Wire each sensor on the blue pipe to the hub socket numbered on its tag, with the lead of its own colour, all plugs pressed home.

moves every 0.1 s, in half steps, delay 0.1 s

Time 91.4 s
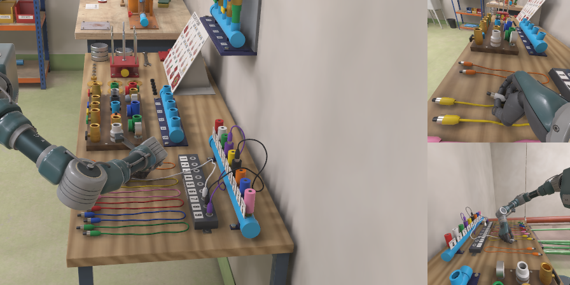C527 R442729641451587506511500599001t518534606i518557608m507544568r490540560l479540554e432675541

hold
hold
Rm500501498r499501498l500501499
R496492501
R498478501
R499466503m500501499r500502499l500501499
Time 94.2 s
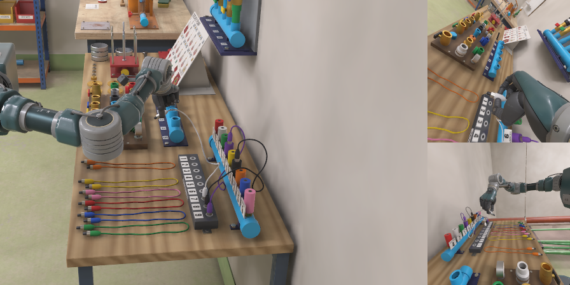C527 R474678655519598507498494600001t518535607i518558609m507545563r490543556l478542551e443647550

R583460537501496461500
R583460537501494461500
R585458536501494461500
R584462538501496461500
R584462538501496461500
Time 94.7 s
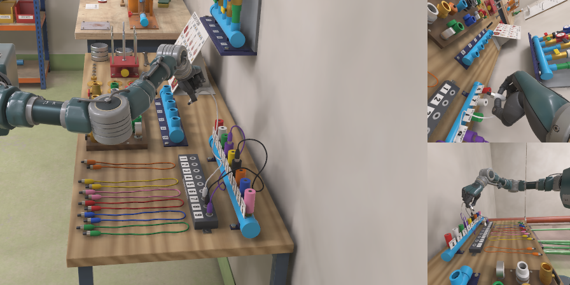C527 R498666664550586509491494599001t518535607i518558609m507545563r490543556l478542551e446641561

R583464537501494461500e509488550
R580474533501494461500
R570492530501496461500
R544536523500496464500
R519578512499496468500
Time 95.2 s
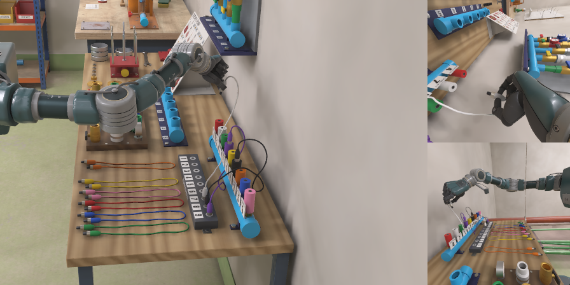C527 R520660674576564513485497599001t518535607i518558609m507545563r490543556l478542551e448640574

R499602503502496476500
R492602501502496482500
R492584501500498489500
R492560501
R494530502499500498500
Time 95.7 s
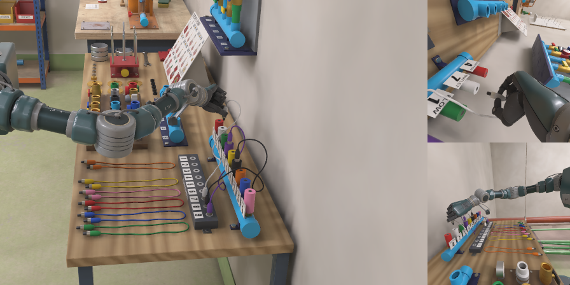C527 R522683674585550516482499598001t518535607i518558609m507545563r490543556l478542551e447656571

hold
hold
R496500501
hold
hold
R494508500
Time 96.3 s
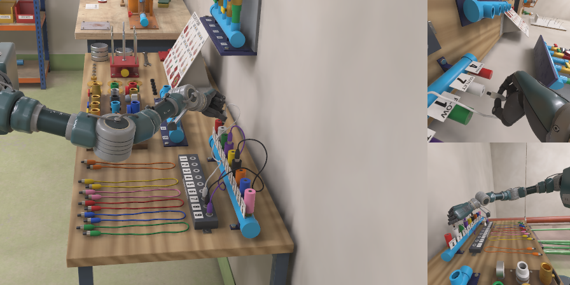C527 R521685674585550516482499598001t518535607i518558609m507545563r490543556l478542551e446658571

R491514499
R493516498
R496510499
R499504503
R502502506
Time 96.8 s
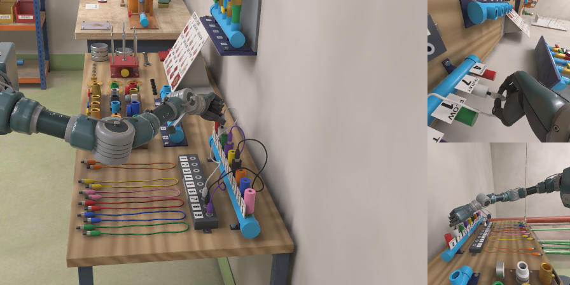C527 R520688674585550516482499598001t518535607i518558609m507545563r490543556l478542551e446660571

R505502507
R505502507
R499502503
R494504500
hold
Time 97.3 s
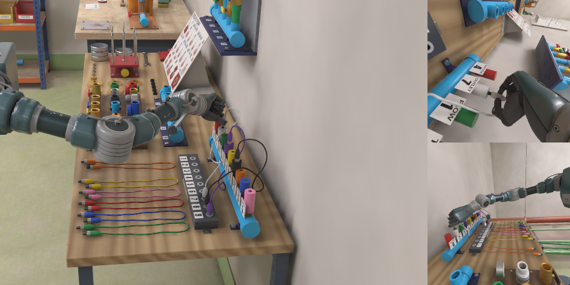C527 R521689674585550516482500598001t518535606i518558609m507545563r490543556l478542551e446660572

hold
hold
hold
hold
R494502500
